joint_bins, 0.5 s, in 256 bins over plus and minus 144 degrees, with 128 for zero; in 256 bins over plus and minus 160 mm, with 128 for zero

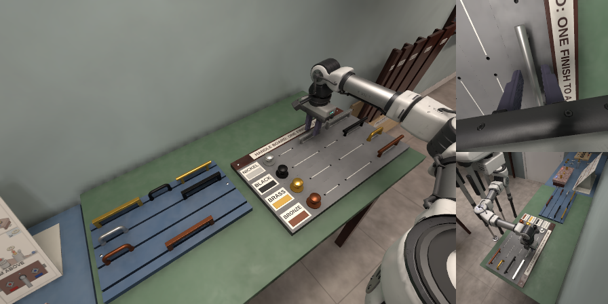R joints 79 88 -87 83 -92 93 -87, 704 -357 64, -1 0 -100, 100 1 -1, 27. Torso joints 619. Base. Camera 310 203 613, 63 -32 -71, -53 -85 -8

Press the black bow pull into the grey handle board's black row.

124 130 129 137 130 129 140 70 128 128 128 128
